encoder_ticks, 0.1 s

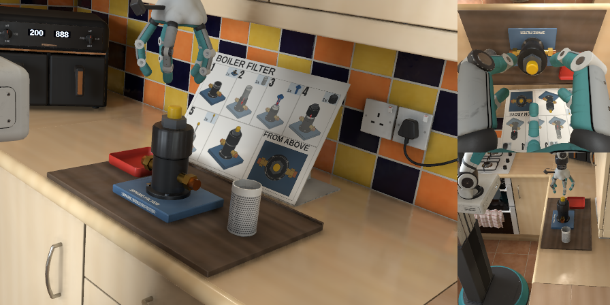R joints -22 29 99 0 52 -19, 570 210 283, 0 0 -100, 75 66 0, 88, tips 0 -52 147, 49 -16 147, 30 42 147, -30 42 147, -50 -16 147. Torso joints 909. Base. Camera -62 -680 477, 63 71 -30, 76 -64 11
1796,2382,3170,2052,2639,1826,88,0,-52,147,49,-16,147,30,42,147,-30,42,147,-50,-16,147,909,0,0,2048

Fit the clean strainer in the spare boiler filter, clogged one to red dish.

1796,2390,3170,2052,2631,1826,84,0,-49,147,46,-15,147,28,39,147,-28,39,147,-47,-15,147,909,0,0,2048
